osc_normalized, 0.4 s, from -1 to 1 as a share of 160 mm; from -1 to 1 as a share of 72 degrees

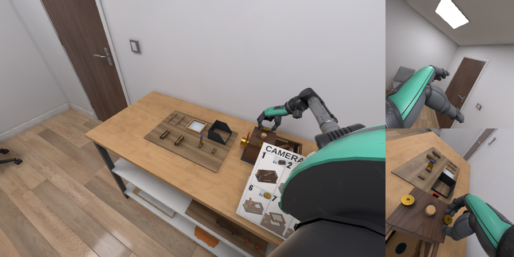R 414 -649 146, -1 1 -100, 91 42 -1, 29, tips 15 25 124, 24 69 125, 7 69 126, -10 40 66, -21 39 59. L 381 459 681, 69 -71 -15, -69 -58 -44, 96, tips 15 12 123, 21 -106 124, 4 -106 125, -13 -107 122, -28 -104 102. Base. Head -30 41. Camera 76 -42 667, 65 -37 -66, -50 -87 0

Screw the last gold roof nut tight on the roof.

[0.003, -0.001, 0.001, 0.000, 0.000, -0.020, 0.61, 0.001, 0.028, 0.001, 0.000, -0.022, -0.005, 0.000, -0.045, 0.000, 0.000, 0.000, 0.000, 0.000, 0.000, 0.000, 0.000, 0.000, 0.000, 0.000, 0.000, 0.000, -1.00, 0.000, 0.000, 0.000, 0.000, 0.000, 0.000, 0.000, 0.000, 0.000, 0.000, 0.000, 0.000, 0.000, 0.000, 0.000, 0.000, 0.000, 0.000, 0.000, 0.000]
